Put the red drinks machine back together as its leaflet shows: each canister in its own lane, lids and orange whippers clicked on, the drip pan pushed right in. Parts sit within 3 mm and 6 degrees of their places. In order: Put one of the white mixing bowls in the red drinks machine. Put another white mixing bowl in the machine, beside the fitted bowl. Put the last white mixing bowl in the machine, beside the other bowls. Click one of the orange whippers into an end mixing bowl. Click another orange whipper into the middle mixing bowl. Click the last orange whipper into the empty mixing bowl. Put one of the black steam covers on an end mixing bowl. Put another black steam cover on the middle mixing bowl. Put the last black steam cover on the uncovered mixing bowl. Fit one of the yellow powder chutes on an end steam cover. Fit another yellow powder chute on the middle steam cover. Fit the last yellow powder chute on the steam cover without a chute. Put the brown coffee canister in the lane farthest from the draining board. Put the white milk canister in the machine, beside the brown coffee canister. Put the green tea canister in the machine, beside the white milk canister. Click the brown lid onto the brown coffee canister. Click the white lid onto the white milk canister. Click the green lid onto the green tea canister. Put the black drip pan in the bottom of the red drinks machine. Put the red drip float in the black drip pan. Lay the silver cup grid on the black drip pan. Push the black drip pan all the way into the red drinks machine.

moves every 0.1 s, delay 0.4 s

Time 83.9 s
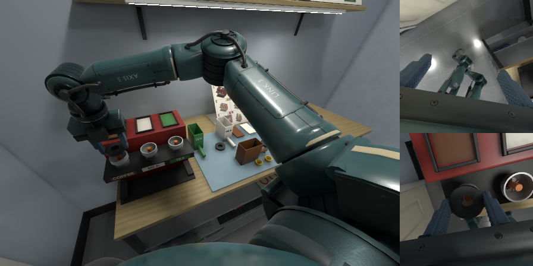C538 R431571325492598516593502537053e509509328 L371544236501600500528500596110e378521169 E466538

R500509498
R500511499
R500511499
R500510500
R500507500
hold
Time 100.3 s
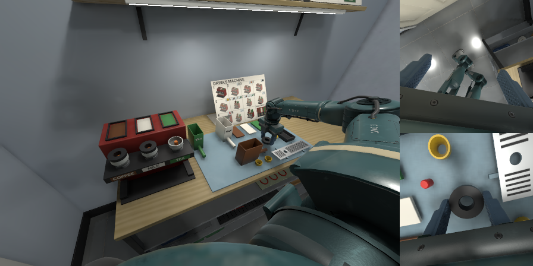C538 R589616389515599507537501407054e599538316 L371545236501600500528500596110e378521168 E466538

R498483500
R495467499500498500500
R485460494500494500500
R474463489500490500500
R464467485500486500500
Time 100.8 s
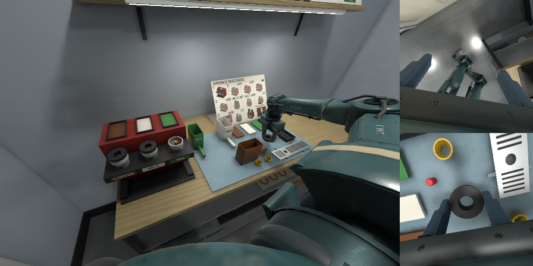C538 R589611389515599507537501407054e600538315 L371545236501600500528500596110e378521168 E466538

R458472483499483500500
R455475482499482500500
R454475482499482500500
R454475482500482500500
R453476481500482501500
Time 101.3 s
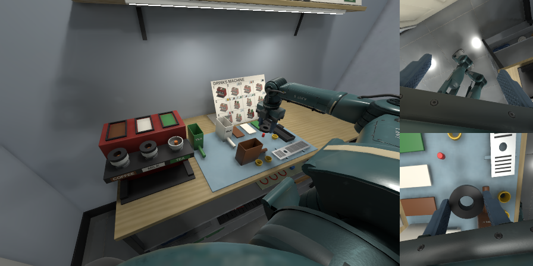C538 R574592383513599511556501417054e603537312 L371545236501600500528500596110e378521168 E466538

R453478481499481501500
R452479481499481500500e486490513
R451481481499481500500e484487515
R452483481500481500500
R452486480500481500500
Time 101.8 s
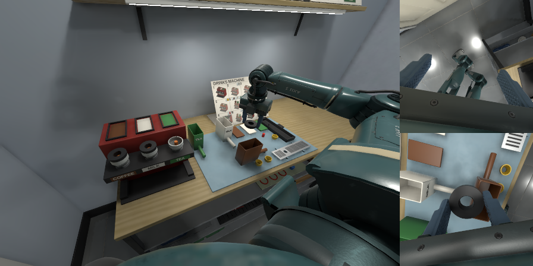C538 R550579373509599514580501440054e600535315 L371545236501600500528500596110e378521169 E466538

R452489480500481500500
R452492481499481501500
R451494480499481501500
R452496480500481500500
R451497480500481500500e468488516
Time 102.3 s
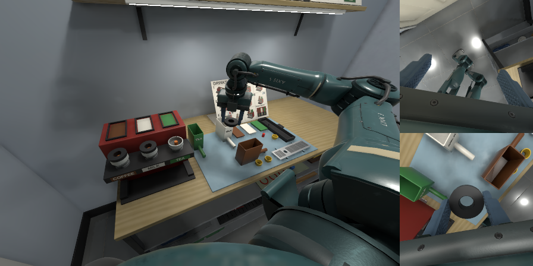C538 R525571363505598517596501471054e590529324 L371545236501600500528500596110e378521168 E466538

R452499481500481501500e466487514
R452499480500481501500
R452500479500481500500
R453502480500482500500
R460507484500484501500
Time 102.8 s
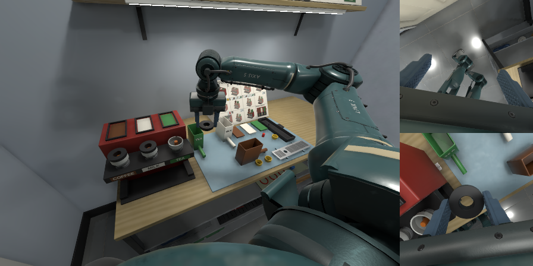C538 R499568352498599517600501506054e574523333 L371545236501600500528500596110e378521168 E466538

R470513488500488501500
R484510493500494500500
R495504498500498500500
hold
hold
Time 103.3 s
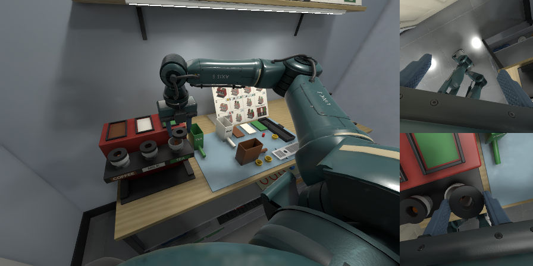C538 R477571343493598516594501535054e556521338 L371545236501600500528500596110e378521168 E466538

hold
R500500500
R500502500
R500504501
R500506501
R500507501
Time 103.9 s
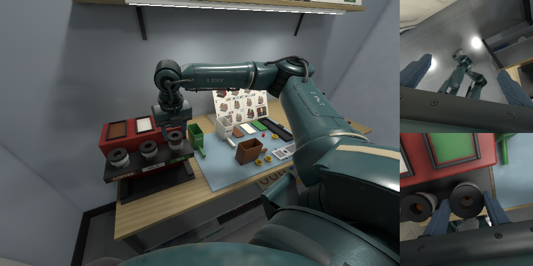C538 R475572343493598516593501537054e554522338 L371545236501600500528500596110e378521168 E466538

R500508500
R500508500
R500506500
R500503500
hold
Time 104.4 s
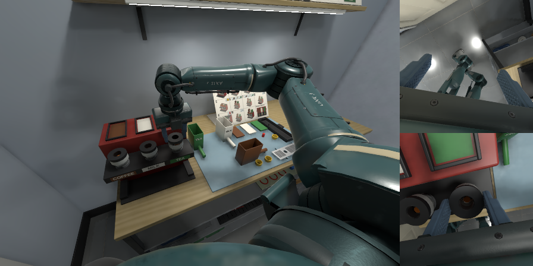C538 R475576343493598516593501537054e554523339 L371545236501600500528500596110e378521168 E466538

hold
R500502500499500500511
hold
hold
hold
R500491500
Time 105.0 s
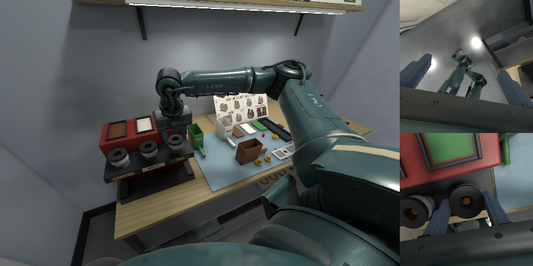C538 R475577343493599516593501537055e554524339 L371545236501600500528500596110e378521169 E466538

R501475500
R513471502501500501500
R534483504502500501500e536494491
R549495507503500501480
R554500508
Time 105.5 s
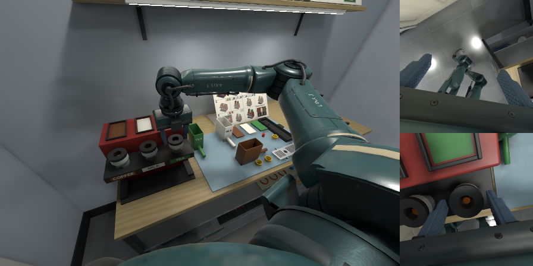C538 R476573343493599515593501537065e554522338 L371545236501600500528500596110e378521168 E466538

R554503508502500500500
R553505507503500500500
R553508507503500501500
R552511507502500501500
R552513507502500500500
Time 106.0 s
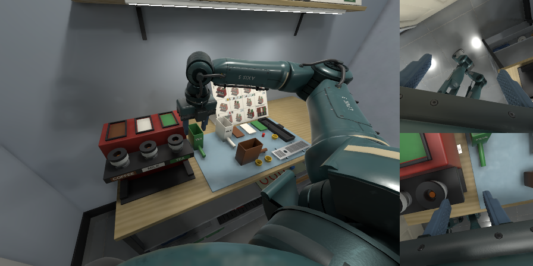C538 R499569346491598520593501537045e578525331 L371545236501600500528500596110e378521168 E466538

R552515508503500500500
R551517507503500500500
R551518507502500501500
R549518507502500501500e525519455
R550519507503500501500e521517455
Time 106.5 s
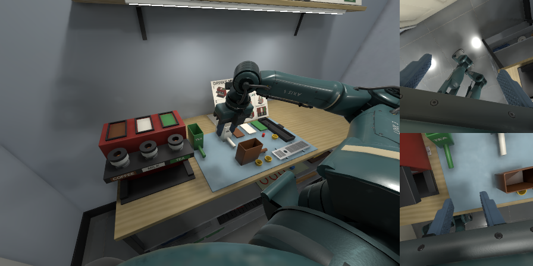C538 R527575350489596525593501537045e602535312 L371545236501600500528500596110e378521168 E466538

R549520507e517514457
R549520506502500500500e512511461
R540521506503500500500e508508468
R528525503502500500500e505505477
R515521502e502501489
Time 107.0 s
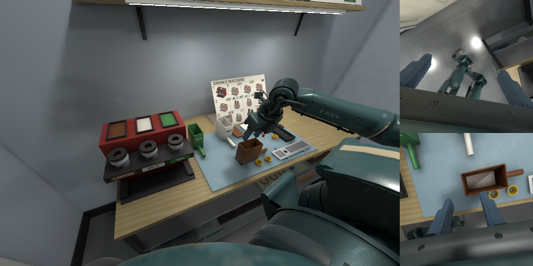C538 R553585354488595529593501537045e616544288 L371544236501600500528500596110e378521169 E466538

R506511501e501500496
R501502500e500501499
hold
hold
hold
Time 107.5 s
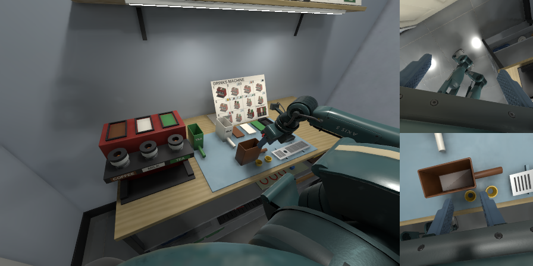C538 R566595356487594532593500538045e618546278 L371545236501600500528500596110e378521168 E466538

R500512500
R500525499
R500532499500500501500
R500531499501500501500e500502499
R501530499501500501500
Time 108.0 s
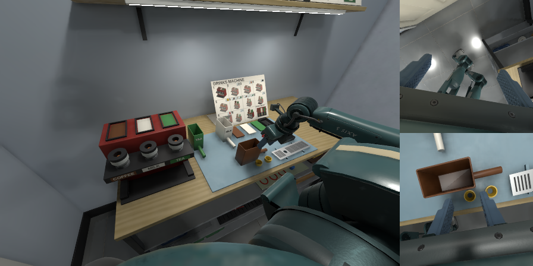C538 R566596356487594532593500538045e618546278 L371545236501600500528500596110e378521168 E466538

R501528499
R500525499
R500521499
R500519500
R500517500e499502504
